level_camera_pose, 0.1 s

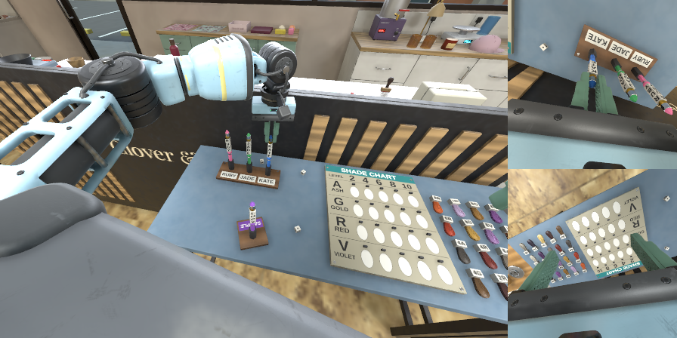R 383 207 115, 1 100 0, -92 0 38, 110. L 52 355 459, 0 100 0, -100 0 4, 12. Base. Head 22 47. Camera 1387, 0 73 68, 100 0 0
R596552279501600500408500538110 L513589365500600500400500504012 B500500500 E500500

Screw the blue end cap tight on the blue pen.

L513589365500600500413500549009
